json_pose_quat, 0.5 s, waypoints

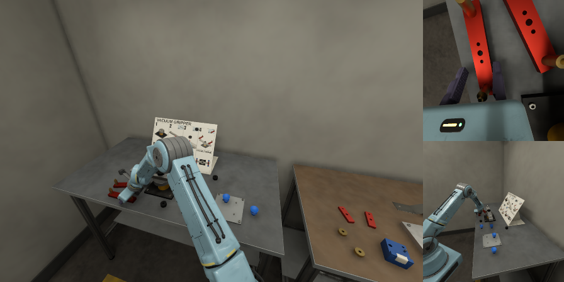R 731 94 21, 48 35 -81, 58 -82 0, 48. Base. Camera 12 129 664, 68 -54 -50, -62 -79 0
{"arm": {"position": [0.731, 0.094, 0.021], "rotation": [0.097, -0.905, -0.288, -0.297], "gripper": 0.048}, "base": [0.000, 0.000, 0.000]}

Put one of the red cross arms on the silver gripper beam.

{"arm": {"position": [0.731, 0.099, 0.015], "gripper": 0.049}}
